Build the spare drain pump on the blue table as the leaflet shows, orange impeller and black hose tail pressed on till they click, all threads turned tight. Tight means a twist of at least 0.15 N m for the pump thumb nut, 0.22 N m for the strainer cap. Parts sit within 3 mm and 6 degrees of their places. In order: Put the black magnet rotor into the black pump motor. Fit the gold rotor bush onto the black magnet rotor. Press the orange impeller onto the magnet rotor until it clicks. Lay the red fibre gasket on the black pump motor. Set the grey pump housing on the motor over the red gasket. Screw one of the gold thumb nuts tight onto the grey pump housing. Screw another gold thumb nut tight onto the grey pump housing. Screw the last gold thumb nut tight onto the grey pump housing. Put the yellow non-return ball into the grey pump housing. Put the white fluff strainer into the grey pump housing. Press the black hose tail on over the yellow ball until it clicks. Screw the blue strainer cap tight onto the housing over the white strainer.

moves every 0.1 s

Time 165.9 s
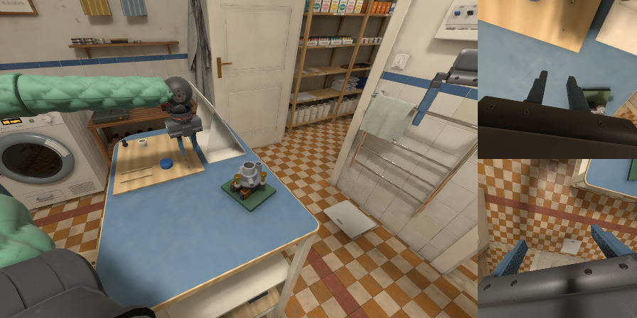C536 R602542331500600500423500563110e684522241 L451598398501600500582499557034e341532337 E526536

L463505551501454502500e501502502
L468505553500455501500e509492509
L473509555500456501500e513488514
L477514556501459501500
L482522548501466501500
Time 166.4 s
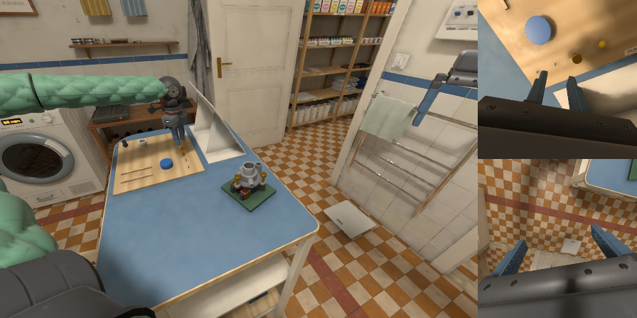C536 R602543331500600500423500563110e684522241 L436605427501600499516501599034e344532340 E526536

L488529537501474501500
L493527522501484501500
L498520508501492501500
L500510501
L500501499501499500500
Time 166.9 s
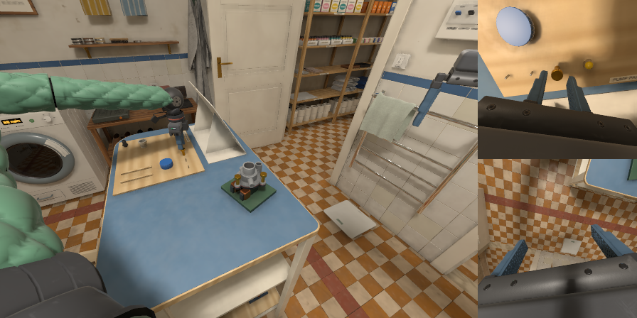C536 R602543330500600500423500563110e684522241 L433616435500600499495501600034e349529345 E526536

hold
hold
L501499499
hold
hold
L501498498
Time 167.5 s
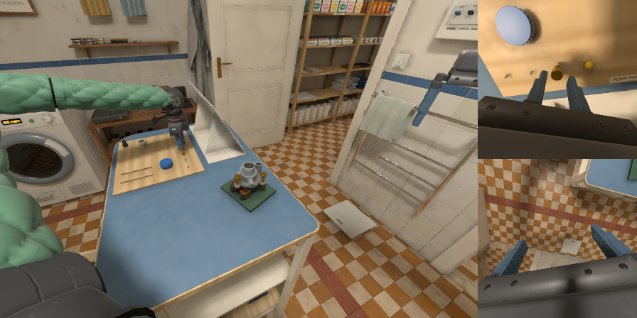C536 R602543330500600499423500563110e684522241 L433617435500600500495500600034e349529345 E526536

hold
L501498498
hold
hold
L500503499
L500507499
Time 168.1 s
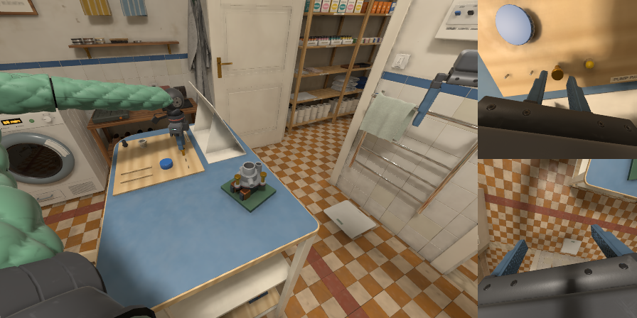C536 R602543330500600500423500563110e684522241 L433617435500600500495500600034e349529346 E526536

L500508498
L500506498
L500504499
L500501499
hold
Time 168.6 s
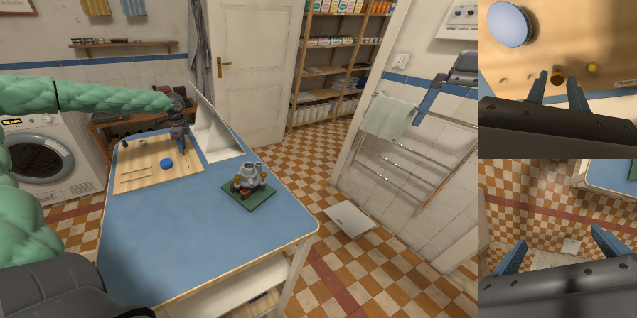C536 R602543330500600500423500563110e684522241 L433621435500600500495500600034e350530346 E526536

L500498498501500500478
hold
hold
hold
L501498499
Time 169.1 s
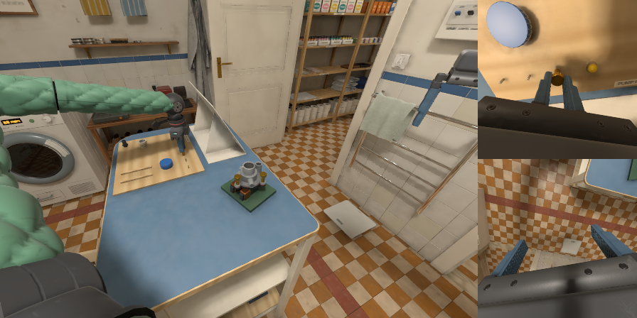C536 R602543330500600500423500563110e684522241 L433621435500600500495500600020e349530346 E526536

hold
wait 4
L499498498
hold
hold
hold
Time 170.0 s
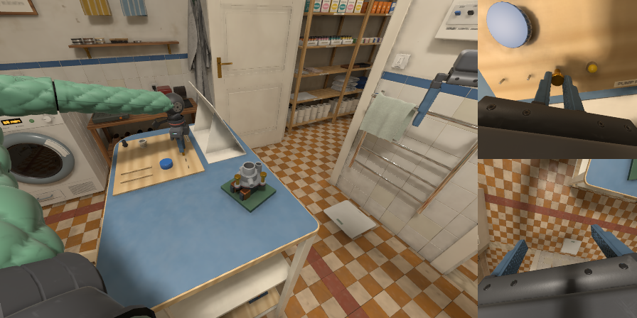C536 R602543330500600500423500563110e684522241 L433621435500600500495500600020e349530346 E526536

L500489499
L501479498500499500500
L501464494500497500500e500494498
L502453488500493500500e497495495
L506450475500484500500e493494490
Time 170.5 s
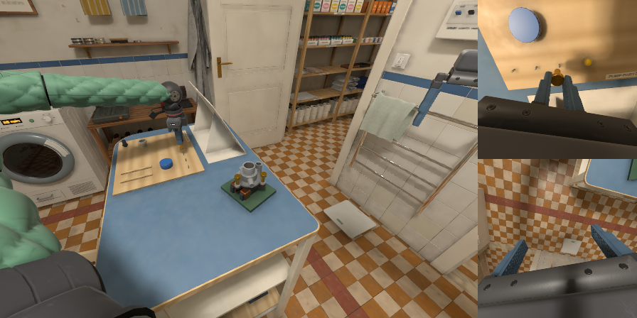C536 R602543330500600499423500563110e684522241 L434608433500600501489499599020e346529342 E526536

L509456462499474500500e492497489
L514466455499465500500e491500489
L517476453499460500500e494502493
L522483453499457500500
L526489455499457500500
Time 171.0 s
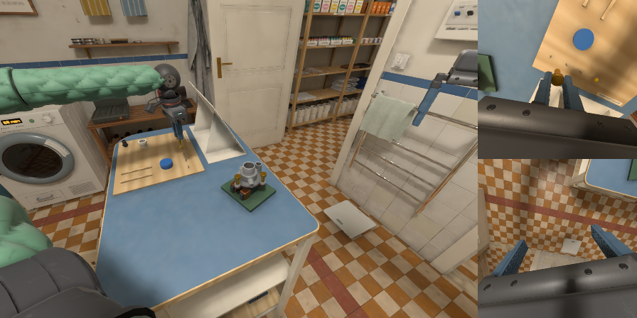C536 R602543331500600500423500563110e684522241 L442591410500600501430500572020e340532335 E526536

L530491458499458500500
L535491462500457500500
L539492466500457500500
L545491472500456499500
L549491479500456499500
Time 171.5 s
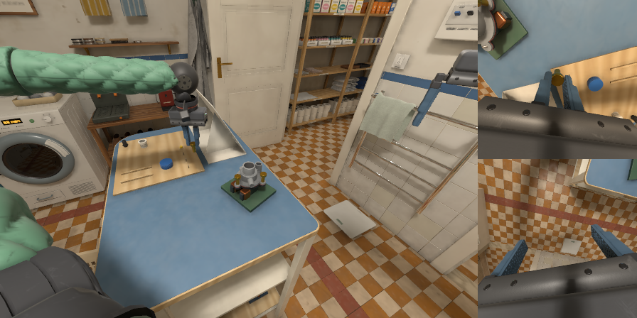C536 R602543331500600499423500563110e684522241 L462587392499600501400499499020e348516339 E526536

L553492485500454499500
L556493491500453499500
L557498498500454499500e565454528
L559505503500457499500e571461530
L553515506500464499500e568473528
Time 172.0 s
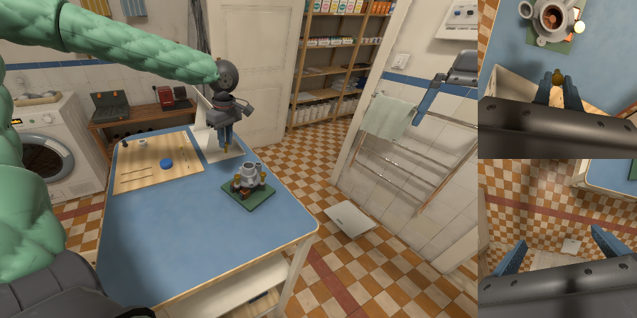C536 R601543331500600499423500563110e683522242 L491586389499600500436499423020e378489352 E526536

L539527506501473499500e556487526
L523532503501482499500
L509526501500492499500
L501517500500498499500
hold
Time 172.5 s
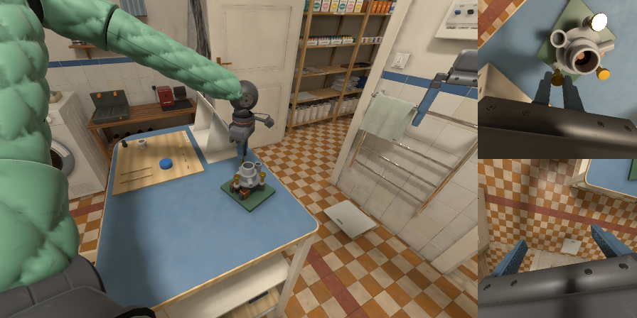C536 R601543330500600500423500563110e683522241 L502600391500600500460500408020e394486360 E526536

hold
L500499499
hold
hold
hold
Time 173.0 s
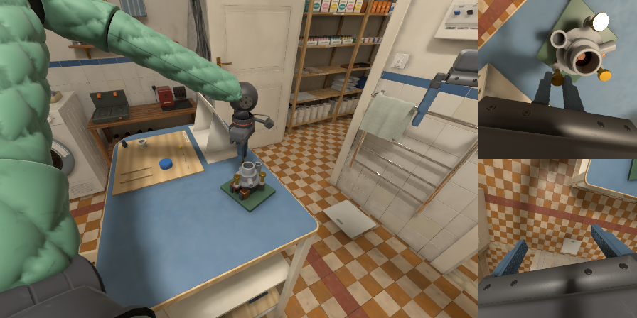C536 R601543330500600500423500563110e683522241 L503600391500600500460500408020e394486360 E526536

L499499500
hold
L499499499
hold
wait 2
L500501499
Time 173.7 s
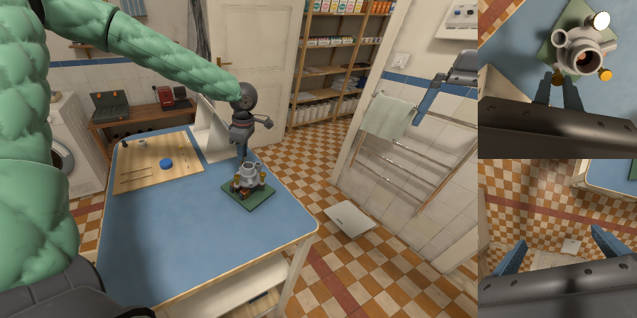C536 R601543330500600500423500563110e683522241 L502601391500600500460500408020e394486360 E526536

L499503499
L499503499
L499503499
L500504499
L500504499
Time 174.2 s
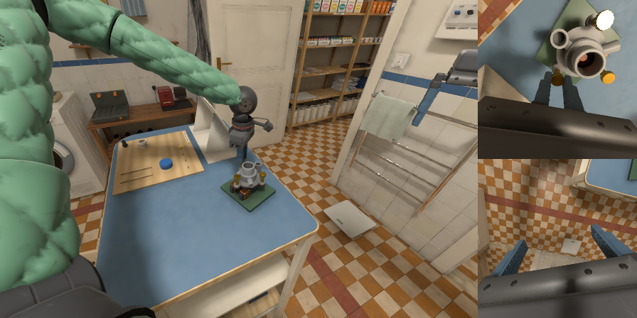C536 R601543330500600500423500563110e683522241 L502604391500600500460500408020e395487361 E526536

L500503499
L500503499
hold
hold
L499500499500518501500
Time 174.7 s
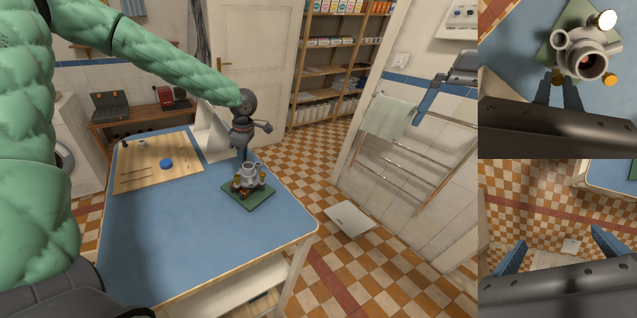C536 R601543330500600500423500563110e683522241 L502605391500600500457500410020e396488362 E526536

L499500499500538501500e498517509
L499500499500548500500
L499500499500553500500
L500500499500554500500
L500500499499555500500e497520510
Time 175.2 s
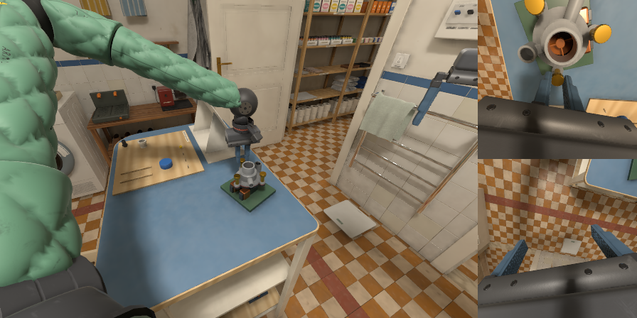C536 R601542330500600500423500563110e683522241 L502605391500600501402500482020e391495364 E526536

L500500499499556500500
L500500499500556500500
L500500499500556500500e499517508
L500500499500556500500
L500500499500557500500e501517508
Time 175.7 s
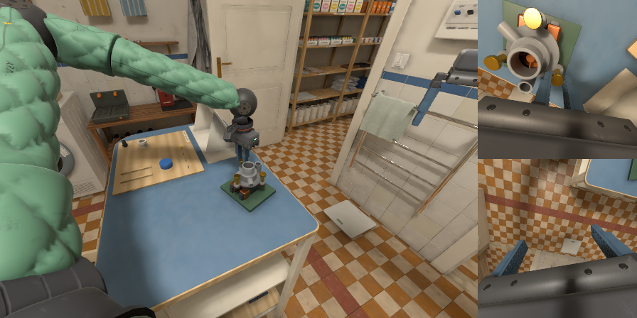C536 R601543330500600500423500563110e683522241 L502605391500600501436500577020e387503366 E526536

L500500499500556500500
L500500499500555500500
L500500499500556500500e503514507
L500500499500555500500
L500500499500556500500e502513506
